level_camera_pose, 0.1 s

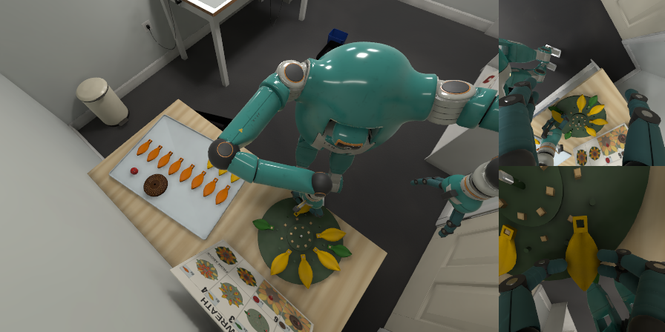R 178 890 244, -1 100 0, -65 0 76, 40, tips 0 -28 130, 12 28 130, -12 29 130. L 476 652 173, 1 100 0, 13 0 -99, 126, tips 0 75 145, 12 -74 147, -12 -74 147. Base. Camera 1711, -4 90 43, 100 5 0
R545723311499600500435500576040t500500500i500500500m500500500 L619663293501600500513500401126t500500500i500500500m500500500 B500500500

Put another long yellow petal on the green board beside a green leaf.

R552725309499600500426499567025t500502499i500498499m500498499
